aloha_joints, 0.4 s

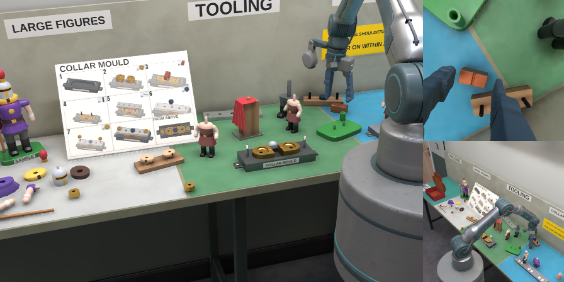R joints 25 51 83 6 43 31, 632 -259 61, 8 5 -100, 87 49 9, 63. Torso joints 193. Base. Camera -608 779 691, 81 -37 -45, -44 -90 -5
[0.435, 0.894, 1.444, 0.110, 0.750, 0.541, 0.70, 0.193, 0.000, 0.000, 0.000]

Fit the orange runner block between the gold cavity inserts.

[0.453, 0.946, 1.435, 0.120, 0.713, 0.513, 0.70, 0.193, 0.000, 0.000, 0.000]
